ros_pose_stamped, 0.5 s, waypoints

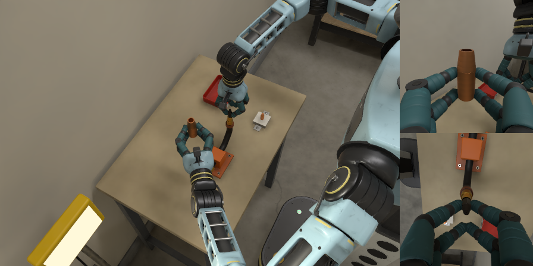R 458 -25 985, 0 0 -100, 99 12 0, 7, tips 19 -11 131, 19 12 131, -19 5 128, -19 -6 128. L 499 141 1047, 64 -77 0, -77 -64 0, 19, tips 19 17 130, 19 -18 130, -19 -18 130, -19 17 130. Base. Camera 162 584 1904, 31 -44 -84, -86 -50 -6
right_pose: {position: {x: 0.4582, y: -0.0253, z: 0.9849}, orientation: {x: -0.662, y: -0.749, z: 0.002, w: 0.001}}
right_gripper: {position: 0.0067}
right_thumb: {thumb_x: 0.0191, thumb_y: -0.0112, thumb_z: 0.1309}
right_index: {index_x: 0.0186, index_y: 0.0117, index_z: 0.1310}
right_middle: {middle_x: -0.0186, middle_y: 0.0050, middle_z: 0.1285}
right_ring: {ring_x: -0.0186, ring_y: -0.0059, ring_z: 0.1284}
left_pose: {position: {x: 0.4993, y: 0.1407, z: 1.0473}, orientation: {x: 0.640, y: -0.300, z: 0.639, w: 0.303}}
left_gripper: {position: 0.0190}
left_thumb: {thumb_x: 0.0185, thumb_y: 0.0175, thumb_z: 0.1298}
left_index: {index_x: 0.0186, index_y: -0.0177, index_z: 0.1303}
left_middle: {middle_x: -0.0186, middle_y: -0.0178, middle_z: 0.1303}
left_ring: {ring_x: -0.0186, ring_y: 0.0174, ring_z: 0.1302}
base: {forward: 0.0000, left: 0.0000, turn_left: 0.000}

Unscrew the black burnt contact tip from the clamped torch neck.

right_pose: {position: {x: 0.4702, y: -0.0188, z: 0.9852}, orientation: {x: -0.344, y: -0.939, z: 0.000, w: 0.000}}
right_gripper: {position: 0.0000}
right_thumb: {thumb_x: 0.0190, thumb_y: 0.0030, thumb_z: 0.1248}
right_index: {index_x: 0.0186, index_y: -0.0098, index_z: 0.1204}
right_middle: {middle_x: -0.0186, middle_y: -0.0086, middle_z: 0.1210}
right_ring: {ring_x: -0.0186, ring_y: 0.0076, ring_z: 0.1209}
left_pose: {position: {x: 0.4992, y: 0.1409, z: 1.0476}, orientation: {x: 0.640, y: -0.301, z: 0.639, w: 0.303}}
left_gripper: {position: 0.0042}
left_thumb: {thumb_x: 0.0185, thumb_y: -0.0078, thumb_z: 0.1176}
left_index: {index_x: 0.0186, index_y: 0.0230, index_z: 0.1005}
left_middle: {middle_x: -0.0186, middle_y: 0.0230, middle_z: 0.1005}
left_ring: {ring_x: -0.0186, ring_y: -0.0219, ring_z: 0.1041}
base: {forward: -0.0001, left: -0.0001, turn_left: 0.000}
